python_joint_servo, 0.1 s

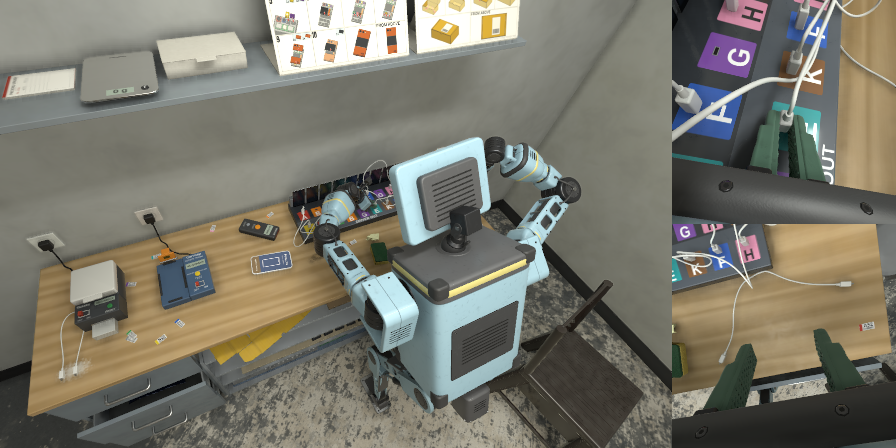R joints 152 70 -92 121 103 -99 53, 428 -335 1107, 26 1 -96, -1 -100 -1, 56. L joints 107 10 -90 55 122 -53 -61, 625 -65 859, -1 -72 -69, -100 0 1, 10. Torso joints 387. Base. Camera -231 596 2036, 54 -30 -78, -41 -91 6
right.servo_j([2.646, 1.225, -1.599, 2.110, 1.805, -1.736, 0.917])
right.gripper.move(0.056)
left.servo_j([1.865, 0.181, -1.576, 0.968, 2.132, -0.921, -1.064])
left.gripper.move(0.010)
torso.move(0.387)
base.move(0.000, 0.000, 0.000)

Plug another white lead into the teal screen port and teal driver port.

right.servo_j([2.645, 1.225, -1.600, 2.111, 1.804, -1.735, 0.917])
left.servo_j([1.872, 0.179, -1.584, 0.967, 2.128, -0.927, -1.053])
left.gripper.move(0.000)
